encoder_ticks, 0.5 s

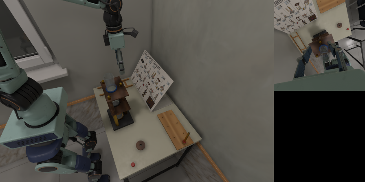R joints 28 12 50 107 -10 66 -155, 432 119 452, 0 1 -100, 1 -100 -1, 69. Torso joints 441. Base. Camera 402 -441 874, 12 66 -74, 97 -23 -4
2365,2182,2618,3262,1937,2795,287,69,441,0,0,2048

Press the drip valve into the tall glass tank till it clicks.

2362,2187,2617,3258,1934,2797,290,69,441,39,7,2048
